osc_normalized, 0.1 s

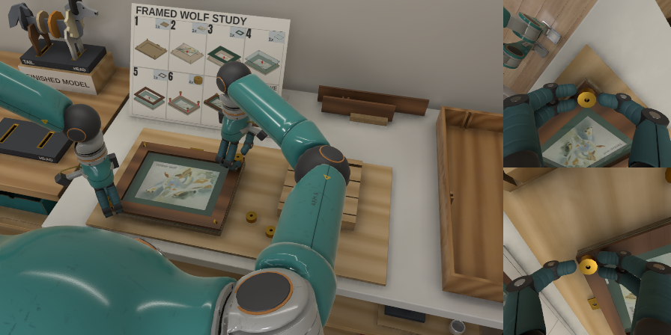R 589 -48 842, -1 -1 -100, -95 31 1, 27, tips 0 -23 129, 12 21 130, -12 22 130. L 396 200 840, 0 0 -100, 77 64 0, 28, tips 0 23 129, 12 -21 131, -12 -22 130. Base. Camera -155 -275 1636, 66 18 -73, 24 -97 -2

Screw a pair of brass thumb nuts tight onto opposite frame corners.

[0.000, 0.000, 0.000, 0.000, -0.001, 0.332, 0.60, 0.000, 0.020, 0.003, 0.000, -0.014, 0.001, 0.000, -0.016, 0.000, -0.004, -0.004, 0.000, 0.005, -0.006, 0.332, 0.60, 0.000, -0.011, 0.000, 0.000, 0.016, 0.000, 0.000, 0.016, 0.000, 0.000, 0.000, 0.000]
